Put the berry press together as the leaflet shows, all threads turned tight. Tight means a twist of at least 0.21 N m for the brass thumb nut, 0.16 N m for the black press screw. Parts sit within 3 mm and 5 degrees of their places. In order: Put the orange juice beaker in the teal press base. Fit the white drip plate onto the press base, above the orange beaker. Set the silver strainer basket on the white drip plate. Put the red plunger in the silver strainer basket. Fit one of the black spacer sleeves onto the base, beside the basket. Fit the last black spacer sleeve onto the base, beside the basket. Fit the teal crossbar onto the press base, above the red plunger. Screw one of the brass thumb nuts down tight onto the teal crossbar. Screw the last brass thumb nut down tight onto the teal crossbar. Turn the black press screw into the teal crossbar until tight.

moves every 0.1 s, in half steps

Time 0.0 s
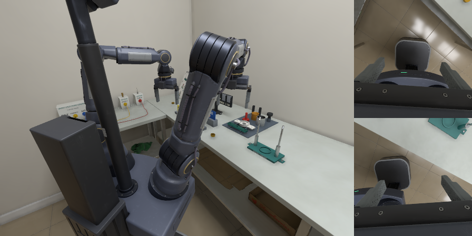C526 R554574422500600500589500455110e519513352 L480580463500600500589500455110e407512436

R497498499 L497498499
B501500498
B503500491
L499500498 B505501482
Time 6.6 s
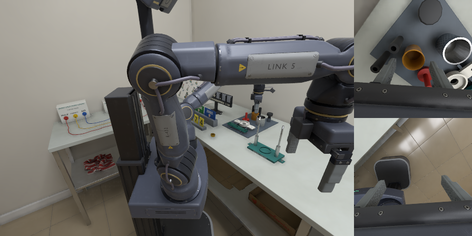C526 R567573323500600500494500400110e489513328 L634631530500600500467500406065e564557497

L496496498
hold
hold
L497508499
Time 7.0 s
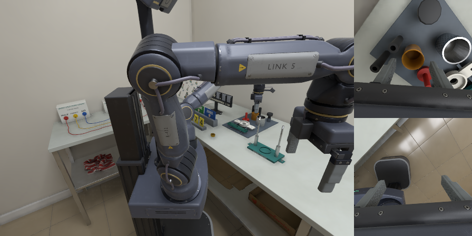C526 R567573323500600500494500400110e489513328 L634631530500600500467500406065e564557497

L497520499
L497534499
L499538498
L499536498
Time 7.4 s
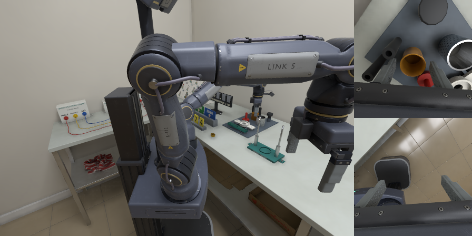C526 R567573323500600500494500400110e489513328 L634638529500600499467500406065e564559498

L499528498
L497516499
hold
hold
L497498499500500500480
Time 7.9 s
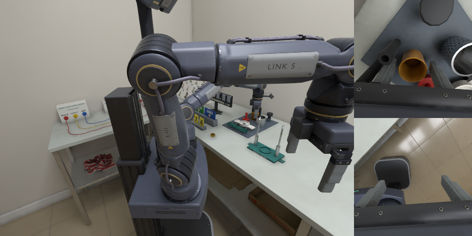C526 R567573323500600500494500400110e489513328 L634641529500600499467500406065e565561498

hold
hold
hold
hold
hold
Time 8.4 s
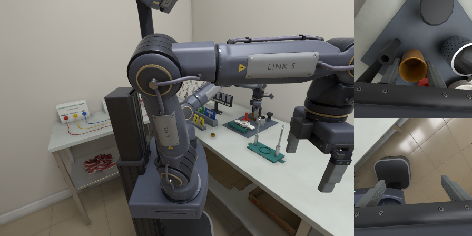C526 R567573323500600500494500400110e489513328 L633641529500600499467499406050e565561498

hold
hold
L499476498
L499452498
L498420497
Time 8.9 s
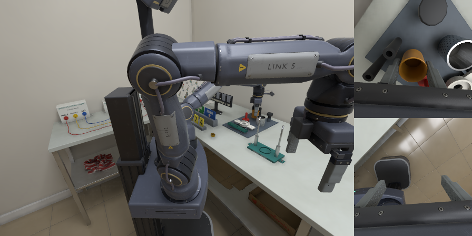C526 R567573323500600500494500400110e489513328 L634635529500600499467499406049e564559498

L495402491
L491400473
L484420449
L476442419
